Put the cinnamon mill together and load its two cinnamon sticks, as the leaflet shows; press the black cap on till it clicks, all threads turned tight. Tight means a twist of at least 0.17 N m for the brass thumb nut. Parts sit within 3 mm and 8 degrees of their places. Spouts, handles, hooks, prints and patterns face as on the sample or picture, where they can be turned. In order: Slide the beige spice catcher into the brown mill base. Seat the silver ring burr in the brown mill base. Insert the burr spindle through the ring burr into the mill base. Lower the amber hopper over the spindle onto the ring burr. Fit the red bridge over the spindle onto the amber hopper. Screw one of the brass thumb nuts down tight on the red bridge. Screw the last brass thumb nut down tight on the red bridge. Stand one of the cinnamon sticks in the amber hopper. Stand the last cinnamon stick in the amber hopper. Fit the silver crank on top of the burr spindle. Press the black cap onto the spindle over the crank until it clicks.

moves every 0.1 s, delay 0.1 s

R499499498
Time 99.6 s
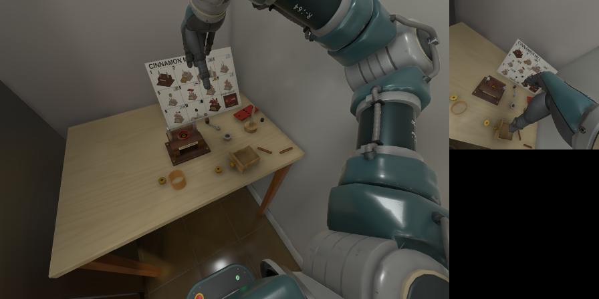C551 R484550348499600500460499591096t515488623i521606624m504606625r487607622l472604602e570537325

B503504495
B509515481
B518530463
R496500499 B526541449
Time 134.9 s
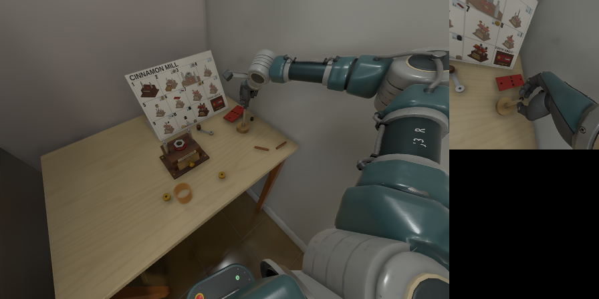C551 R521607399499600500490500600011t516536621i523562623m506562623r490540565l479539558e584543318

hold
hold
R499499498500500500500
hold
hold
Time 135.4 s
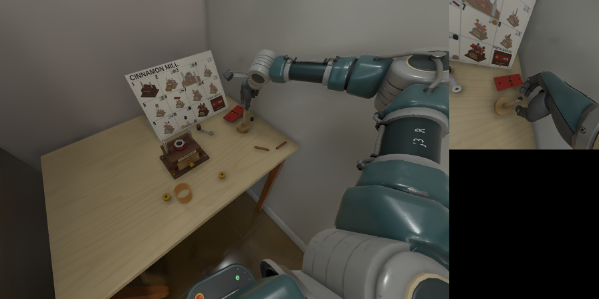C551 R521608399499600501491499600030t515524624i524569625m506569625r490540566l478539560e584543318

hold
R500503499t500505500i500496500m500495500e500507500
R500508499
R500514499t500505500i500495500m500495500
R499517499t500504500i500495500m500495500
R499522498t500504500i500495500m500495500
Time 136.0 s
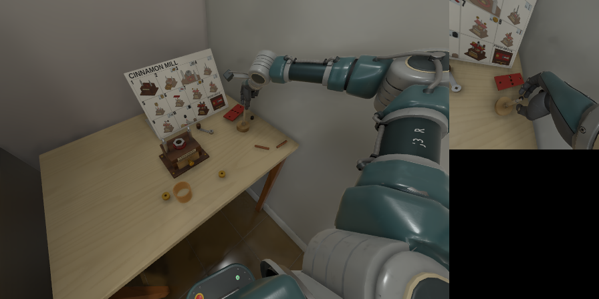C551 R521609399499600501491499600020t515529624i524565625m506564625r490540566l478539560e584544318

R499521498t500504500i500495500m500495500
R499517498t500504500i500495500m500495500
R500511498t500504500i500495500m500495500
R500505498500500500500t500504500i500495500m500495500
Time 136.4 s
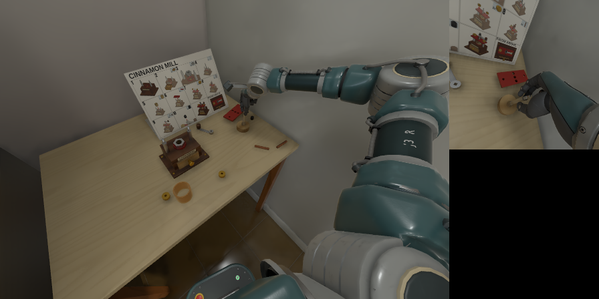C551 R521617399499600500491500600009t515534624i524558625m506558625r490540566l478539560e583547320

Rt500504500i500495500m500495500
R499500499t500502499i499499499m500499499
Rt501508497i498497498m500498498r500500499l501500499
Rt501513495i498495498m500496497r500500497l501500497
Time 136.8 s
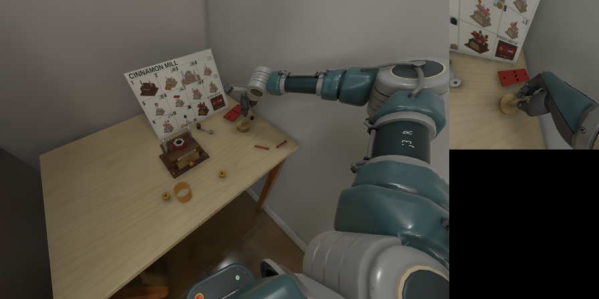C551 R521619399499600500491500600003t515536625i524554626m506554626r490540566l478539560e583547320

Rt501514495i499493498m500494497
R500498498t501512496r500500497l501500497
R500494498i498493497m499494497r500500497l501501497
R498488498
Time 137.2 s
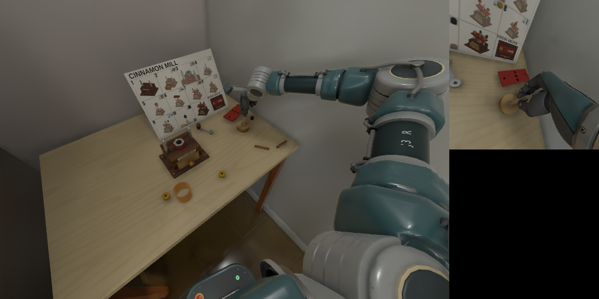C551 R521619399499600500491500600001t515538624i525555626m507554625r490540562l479539556e583547320

R493480495500501500500t501512496i498493497r500500497l500500498
R487473491i498492497l500500498
R475469483500502500500m500495498r500501497l500500498
R464468477500503500500
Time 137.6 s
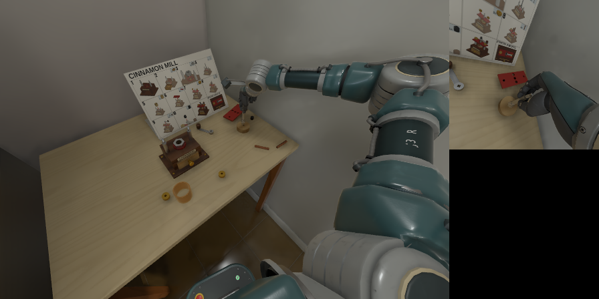C551 R519612397499600500492500600000t515539624i524555625m506553624r490540559l479540553e583545319

R454470471500503499500r500501498l500501499
R449472467500504499500e473480510
R447473465499504500500e469478510
R447473465499504500500m500496498r499501499l500501499e465478510
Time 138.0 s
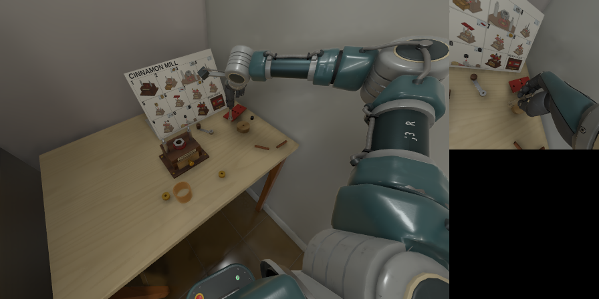C551 R502600387500600500496500600000t515539624i524555625m506553624r490541557l478541552e576539322

R447473465499504500500e461478509
R447473465500504499500e457479508
R447473465500504499500r500502499e454480506
R447475466500504500500e453480503
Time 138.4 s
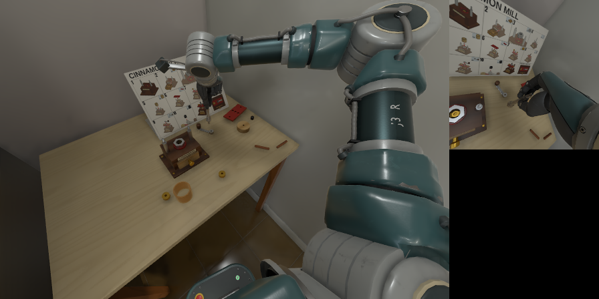C551 R478588371500600500503500600000t515539624i524555625m506553624r490542556l478542551e556527326

R451481468499504500500e454484501
R457490472499504500500e457490500
R468507479500503500500
R479522485500502500500
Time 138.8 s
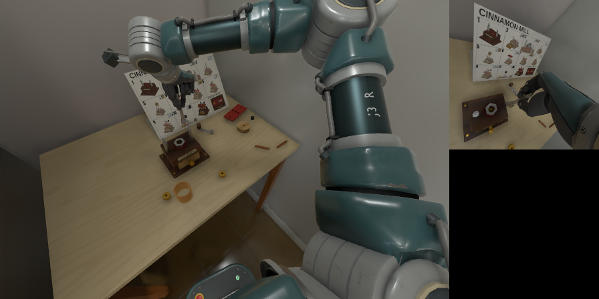C551 R460582359500600499508501600000t515539624i524555625m506553624r490543556l478542551e539522326

R490532492
R496532497500501500500
R499524498
R500512498
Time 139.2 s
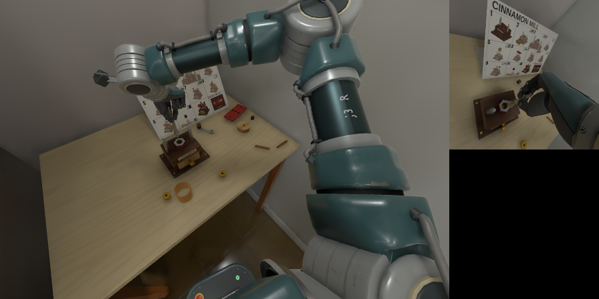C551 R456593357501600499510501599000t515539624i524555625m506553624r490543556l478542551e535527328

R500504498
R500502499e499499500
hold
hold
